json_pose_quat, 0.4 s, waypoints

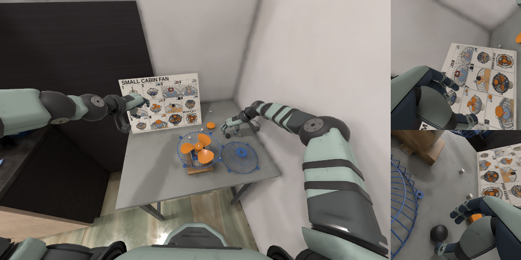R 612 -180 41, 0 0 -100, 14 99 0, 44, tips 12 11 104, 20 68 105, 5 68 105, -8 34 56. L 542 225 252, 41 1 -91, -79 50 -35, 31, tips 13 -9 104, 13 -69 105, 5 -37 62, -8 -34 56. Base. Camera 133 2 600, 66 1 -75, 2 -100 0
{"right": {"position": [0.612, -0.180, 0.041], "rotation": [0.000, 0.068, 0.998, -0.001], "gripper": 0.044, "thumb": [0.012, 0.011, 0.104], "index": [0.020, 0.068, 0.105], "middle": [0.005, 0.068, 0.105], "ring": [-0.008, 0.034, 0.056]}, "left": {"position": [0.542, 0.225, 0.252], "rotation": [0.185, -0.488, 0.847, -0.099], "gripper": 0.031, "thumb": [0.013, -0.009, 0.104], "index": [0.013, -0.069, 0.105], "middle": [0.005, -0.037, 0.062], "ring": [-0.008, -0.034, 0.056]}, "base": [0.000, 0.000, 0.000]}

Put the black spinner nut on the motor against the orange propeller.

{"right": {"position": [0.613, -0.178, 0.008], "thumb": [0.013, 0.011, 0.104], "middle": [0.005, 0.067, 0.105], "ring": [-0.008, 0.033, 0.055]}, "left": {"thumb": [0.012, -0.009, 0.104]}}
